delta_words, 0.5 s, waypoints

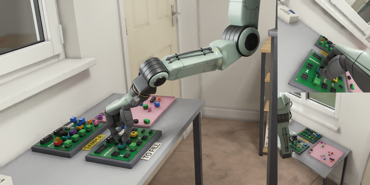R -103 511 1076, -3 100 2, -86 -4 51, 0, tips 20 42 148, 22 69 150, 8 54 76, -13 51 67. Camera 576, -3 32 95, 100 9 0

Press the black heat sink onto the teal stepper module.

R right 1 down 9 close 1t501509497i501491497m500499500r500500500
